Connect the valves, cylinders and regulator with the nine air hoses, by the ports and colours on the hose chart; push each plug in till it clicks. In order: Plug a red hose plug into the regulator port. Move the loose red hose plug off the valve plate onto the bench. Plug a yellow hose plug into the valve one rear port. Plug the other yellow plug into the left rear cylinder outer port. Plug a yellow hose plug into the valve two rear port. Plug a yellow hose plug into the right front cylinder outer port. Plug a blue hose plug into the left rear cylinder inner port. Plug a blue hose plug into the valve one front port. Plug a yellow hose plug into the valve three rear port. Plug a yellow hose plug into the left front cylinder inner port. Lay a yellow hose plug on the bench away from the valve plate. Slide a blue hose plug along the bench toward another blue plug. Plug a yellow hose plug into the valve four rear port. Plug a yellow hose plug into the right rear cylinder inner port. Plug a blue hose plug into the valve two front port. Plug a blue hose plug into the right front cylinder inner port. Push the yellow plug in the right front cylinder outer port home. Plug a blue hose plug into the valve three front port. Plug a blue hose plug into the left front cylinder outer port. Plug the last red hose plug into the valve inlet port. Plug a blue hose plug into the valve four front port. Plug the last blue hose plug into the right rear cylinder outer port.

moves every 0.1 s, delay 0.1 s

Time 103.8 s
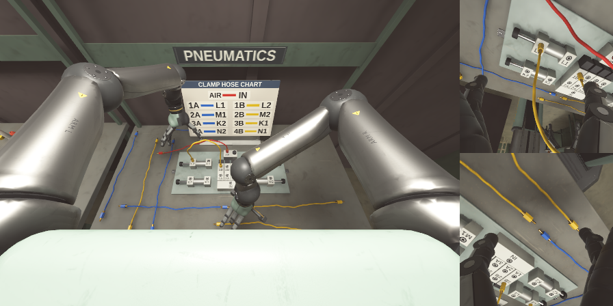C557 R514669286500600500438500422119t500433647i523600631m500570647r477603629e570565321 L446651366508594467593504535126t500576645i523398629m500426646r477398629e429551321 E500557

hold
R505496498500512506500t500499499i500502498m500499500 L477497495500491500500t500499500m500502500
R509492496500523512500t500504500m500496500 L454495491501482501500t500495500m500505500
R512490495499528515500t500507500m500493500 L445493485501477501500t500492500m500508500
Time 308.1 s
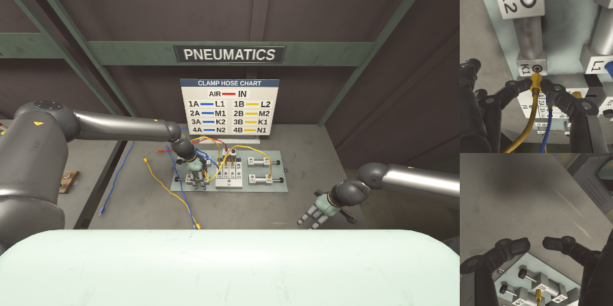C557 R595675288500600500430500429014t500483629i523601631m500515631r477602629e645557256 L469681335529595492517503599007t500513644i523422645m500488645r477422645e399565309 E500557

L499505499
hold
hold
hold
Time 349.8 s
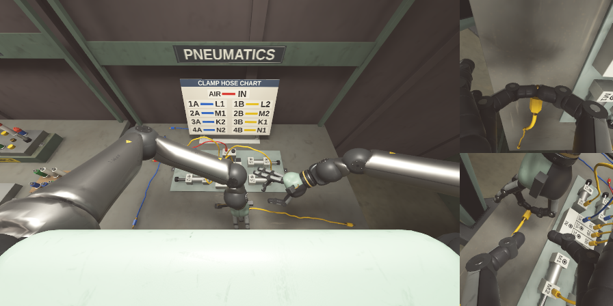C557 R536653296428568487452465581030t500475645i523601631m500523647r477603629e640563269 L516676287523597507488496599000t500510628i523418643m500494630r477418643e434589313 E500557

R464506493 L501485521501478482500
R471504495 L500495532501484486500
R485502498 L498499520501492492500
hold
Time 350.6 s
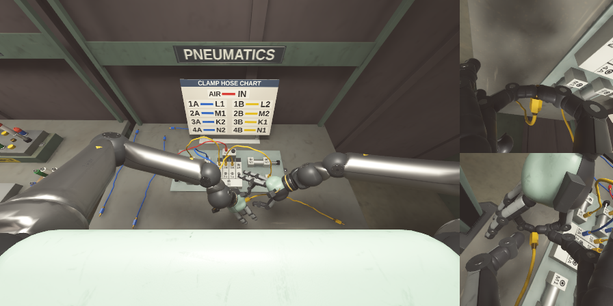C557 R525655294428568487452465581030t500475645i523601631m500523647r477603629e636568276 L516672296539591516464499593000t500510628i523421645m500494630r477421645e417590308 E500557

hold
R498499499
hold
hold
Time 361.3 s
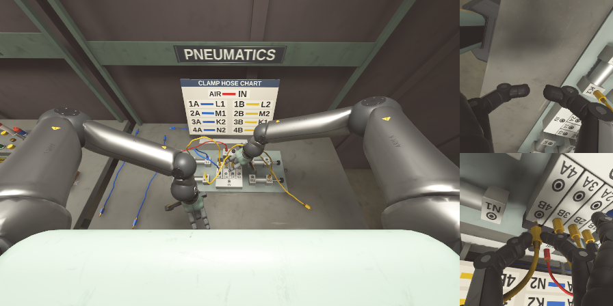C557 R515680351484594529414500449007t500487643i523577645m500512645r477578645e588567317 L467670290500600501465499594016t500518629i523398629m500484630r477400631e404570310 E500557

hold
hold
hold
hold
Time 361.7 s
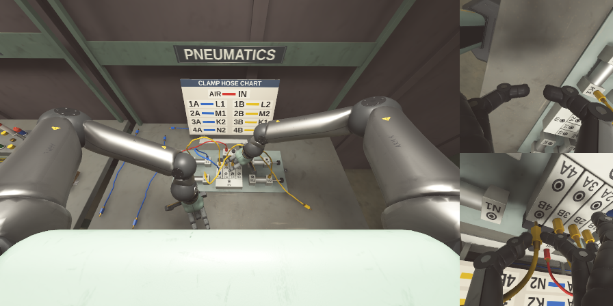C557 R515680351484594529414500449007t500487643i523577645m500512645r477578645e588567317 L467670290500600501465499594016t500518629i523398629m500484630r477400631e404570310 E500557

hold
hold
hold
hold
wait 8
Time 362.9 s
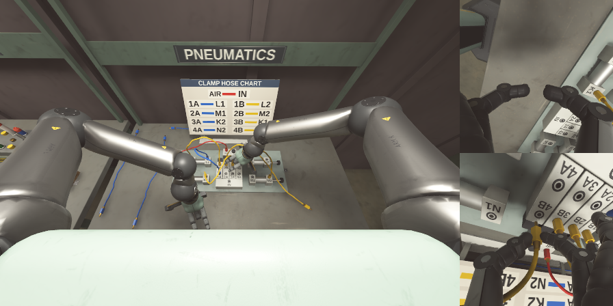C557 R515680351484594529414500449007t500487643i523577645m500512645r477578645e588567317 L467670290500600501465499594016t500518629i523398629m500484630r477400631e404570310 E500557

hold
hold
hold
hold
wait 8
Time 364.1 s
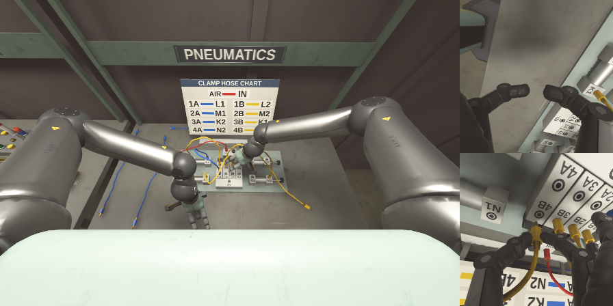C557 R515680351484594529414500449007t500487643i523577645m500512645r477578645e588567317 L467670290500600501465499594016t500518629i523398629m500484630r477400631e404570310 E500557

hold
hold
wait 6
R498504497499500500500e493501502
R496508495498500499500
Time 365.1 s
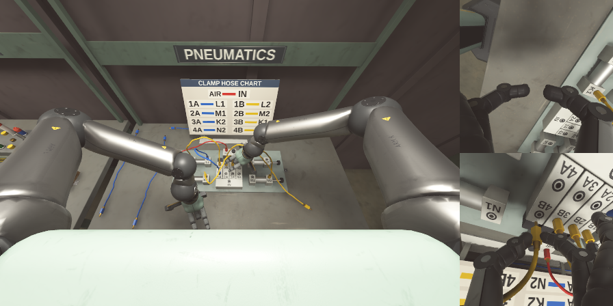C557 R515680351484594529414500449007t500487643i523577645m500512645r477578645e588567317 L467670290500600501465499594016t500518629i523398629m500484630r477400631e404570310 E500557

R497507496
R499504497499500500500
R501503498
R501504499
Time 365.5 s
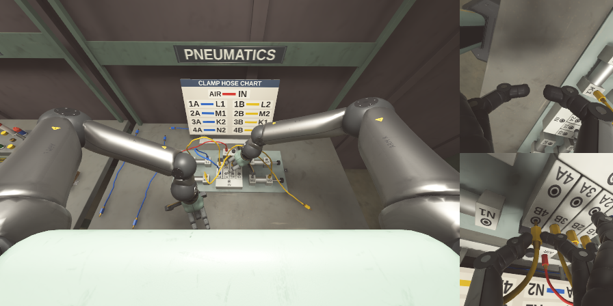C557 R514683350484595527414500449007t500487643i523577645m500512645r477578645e585568318 L467670290500600501465499594016t500518629i523398629m500484630r477400631e404571310 E500557

R501505499
R500504499
R500503499
hold
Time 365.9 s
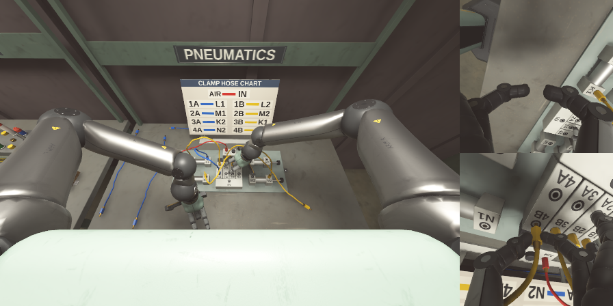C557 R514685350484595527414500449007t500487643i523577645m500512645r477578645e585569318 L467670290500600501465499594016t500518629i523398629m500484630r477400631e404571310 E500557

hold
R501505499
R501508498
R501510497
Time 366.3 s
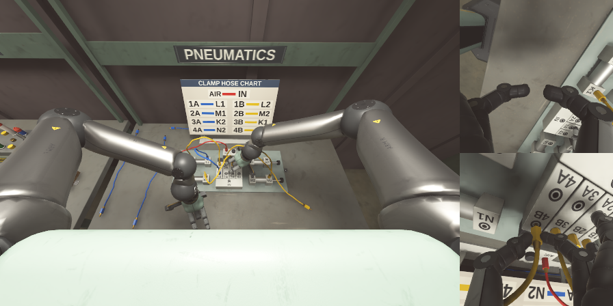C557 R514685350484595527414500449007t500487643i523577645m500512645r477578645e585570318 L467670290500600501465499594016t500518629i523398629m500484630r477400631e404571310 E500557

R501510497
R502512497
R502514497
hold
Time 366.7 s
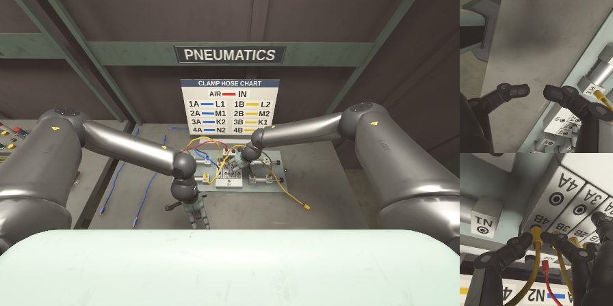C557 R515687351484595528414500449007t500487643i523577645m500512645r477578645e585571318 L467670290500600501465499594016t500518629i523398629m500484630r477400631e404571311 E500557

hold
R501510497
hold
hold
R501506498t500525486i500503499m500462475r500502499
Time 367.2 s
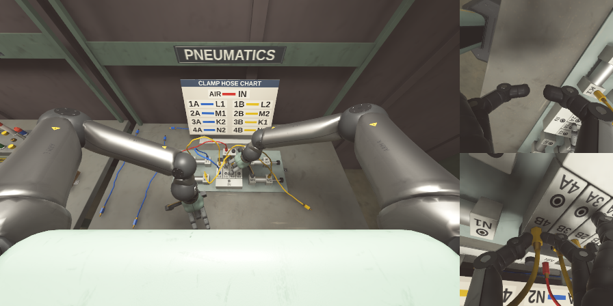C557 R514688351484595528414500449007t500487643i523577645m500512644r477578645e585572318 L467670290500600501465499594016t500518629i523398629m500484630r477400631e404571311 E500557

R501503498t500511495i500510496m500479490r500511495
Rt500495501i500517491m500502500r500518490
R501502498t500489502i500519488m500511502r500517489
R501497498t500488502i500514490m500513502r500515489
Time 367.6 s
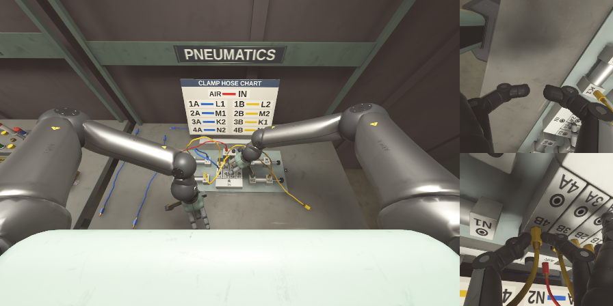C557 R515688350484595527414500449011t500484643i523590639m500513645r477591638e585572317 L467670290500600501465499594016t500518629i523398629m500484630r477400631e404570310 E500557

R501489498i500510492m500511502
R503482494t500495501m500504501
R506481487e510487500
R506482480m500499500e510486500
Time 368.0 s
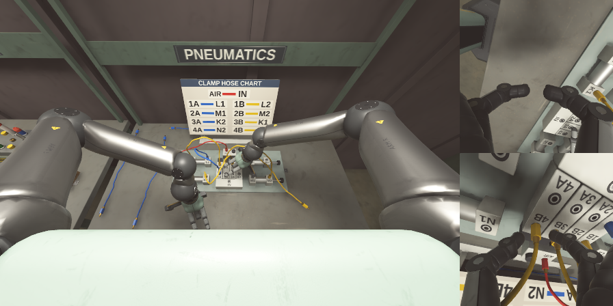C557 R515683348484595527414500449032t500475645i523602630m500525647r477603629e587570317 L467669290500600501465499594016t500518629i523398629m500484630r477400631e404570310 E500557

R505487472t500499500
R502492464m500499500
R500498458t500501500
R498500456
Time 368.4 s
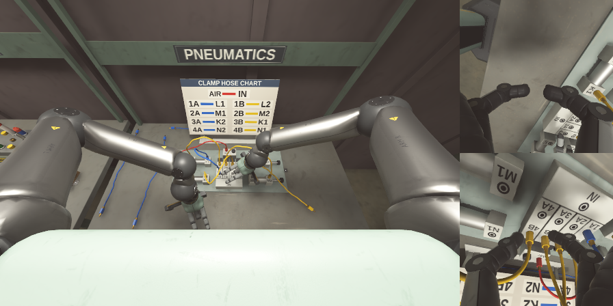C557 R517678335484595527414500449032t500474645i523602629m500524647r477603629e591566316 L467669290500600501465499594016t500518629i523398629m500484630r477400631e404570310 E500557

R497500456e497507499
R497500455e494508500
R497501455e493512499
R498501455e491513499
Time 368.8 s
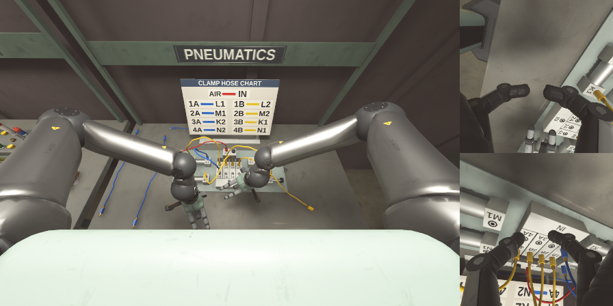C557 R516678316484595527414500450030t500475645i523602629m500523647r477603629e591569316 L467669290500600501465499594016t500518629i523398629m500484630r477400631e404570310 E500557

R498500456e488513500
R498500456e485515500
R497500459
R498500473
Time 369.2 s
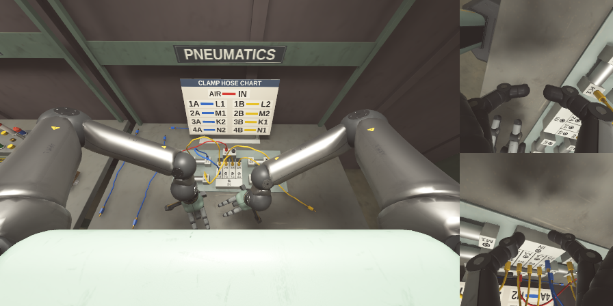C557 R515678297484595527414499449030t500475645i523602629m500523647r477603629e587575316 L467669290500600501465499594016t500518629i523398629m500484630r477400631e404570310 E500557

hold
hold
hold
hold
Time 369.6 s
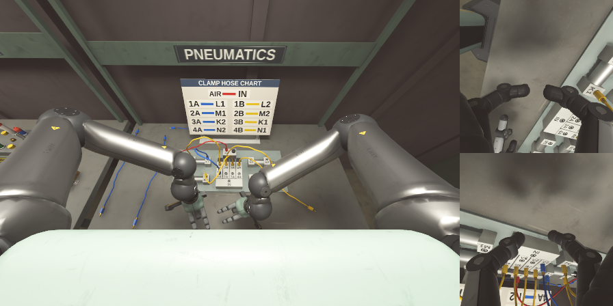C557 R515678293484595527414500449030t500475645i523602629m500523647r477603629e584579316 L467669290500600501465499594016t500518629i523398629m500484630r477400631e404570310 E500557

hold
Rt500493502m500507502
Rt500476505m500523504
Rt500463503m500540502
Rt500459499m500542498
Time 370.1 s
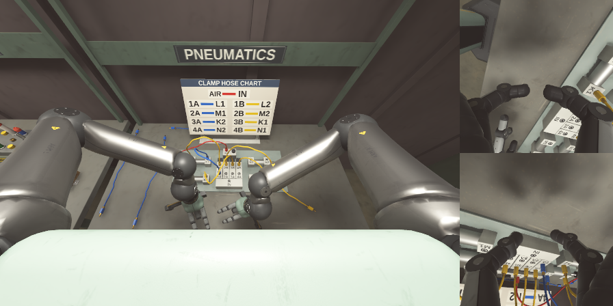C557 R515678293484595526414500449045t500468648i523602629m500531649r477603629e584579316 L467669290500600501465499594016t500518629i523398629m500484630r477400631e404570310 E500557

Rt500470496m500529495
Rt500481495
Rt500489496
Rt500494498
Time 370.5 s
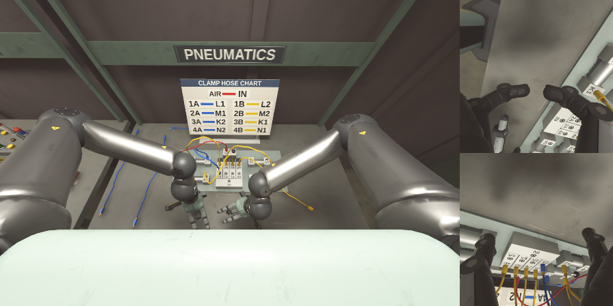C557 R515678293484595526414500449124t500430647i523602629m500572647r477603629e584579316 L467669290500600501465499594016t500518629i523398629m500484630r477400631e404570310 E500557

R504499499t500499499m500498500 L498499499
R521501499499497498500t500504499m500494500 L485500498499498500500
R540504500497494497500t500508499m500491500e551489483 L471500497499495500500
R549505500496492497500t500509500m500490500e571494467 L465500496499494499500
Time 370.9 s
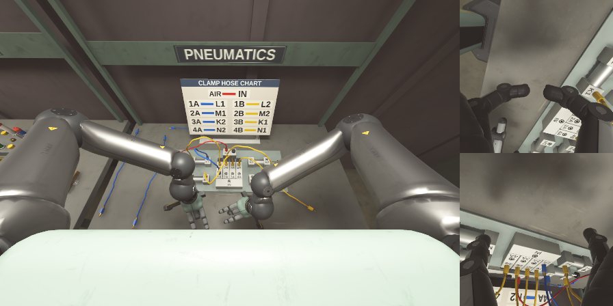C557 R519679293485595526415500448125t500427645i523602629m500570647r477603629e588577315 L465669290499600500464499593016t500518629i523398629m500484630r477400631e401570308 E500557

R551505500495492497500t500510500m500490500e570495459 L464500496499494499500
R551505500496493497500t500509500m500490500e559493457 L465501497499493499500
R550505501496493497500t500507500m500489500e551489458 L464501497499493499500
R550506501495492497500t500506500m500489500 L463501497499494500500
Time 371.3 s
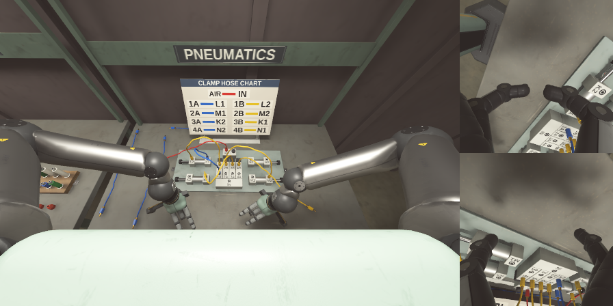C557 R540681294487598518421501439101t500439645i523602629m500558647r477603629e616574300 L449670289501600499455501589016t500518629i523398629m500484630r477400631e382567295 E500557

R549505501495492497500t500506500m500489499e535487462 L463500497499494500500
R549505501496492497500t500507500m500488494e530490461 L464501498499493499500
R550506500496492497500t500508499m500488489 L464501497499493499500
R551506501495492497500t500509499m500489486 L464500497499494500500
